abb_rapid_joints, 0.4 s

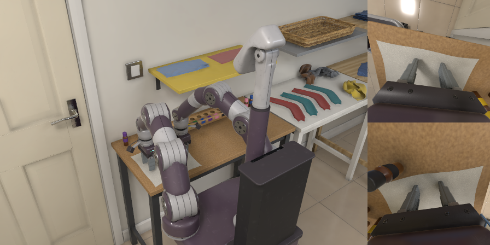R joints -12 34 22 81 0 43 -78, 502 -96 13, 0 0 -100, -100 -1 0, 48. L joints -13 31 26 77 0 46 -77, 501 87 25, -1 0 -100, 100 0 -1, 53. Torso joints 576. Base. Camera -603 591 1027, 71 -45 -54, -55 -84 -2
T_ROB_R: MoveAbsJ [-11.9,34.0,22.2,80.5,0.1,43.2,-78.5], vmax, fine, tool0;
T_ROB_R: g_MoveTo 48.5;
T_ROB_L: MoveAbsJ [-13.1,31.1,26.1,76.7,-0.2,46.3,-76.7], vmax, fine, tool0;
T_ROB_L: g_MoveTo 53.2;
Set_torso [576.1];
Set_base [0.0,0.0,0.0];

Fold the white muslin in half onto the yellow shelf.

T_ROB_R: MoveAbsJ [-11.8,34.6,22.1,80.1,0.5,43.6,-78.9], vmax, fine, tool0;
T_ROB_R: g_MoveTo 43.5;
T_ROB_L: MoveAbsJ [-13.1,31.1,26.1,76.7,-0.2,46.4,-76.7], vmax, fine, tool0;
Set_base [-0.2,0.2,0.0];
